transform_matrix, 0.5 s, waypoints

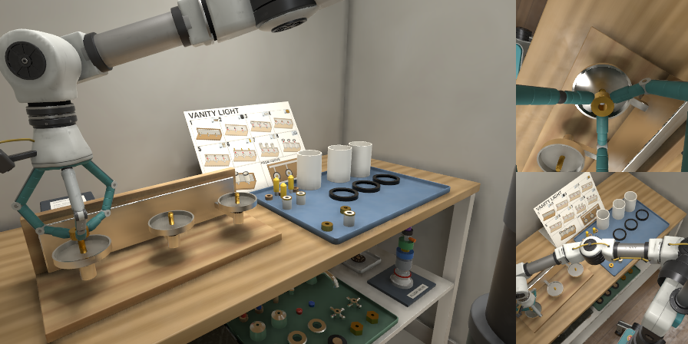R 567 220 104, 0 0 -100, 99 -17 0, 21, tips 0 -16 166, 15 9 167, -15 9 166. Base. Camera 36 349 369, 66 -69 -30, -73 -68 -3
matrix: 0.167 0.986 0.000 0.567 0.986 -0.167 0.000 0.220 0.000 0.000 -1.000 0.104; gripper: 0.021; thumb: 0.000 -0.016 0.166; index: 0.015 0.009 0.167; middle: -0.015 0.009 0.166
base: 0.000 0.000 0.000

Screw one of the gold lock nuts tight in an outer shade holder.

matrix: 0.167 0.986 0.000 0.567 0.986 -0.167 -0.001 0.220 -0.001 0.000 -1.000 0.094; gripper: 0.007; thumb: 0.000 -0.009 0.162; index: 0.005 0.002 0.161; middle: -0.005 0.003 0.160
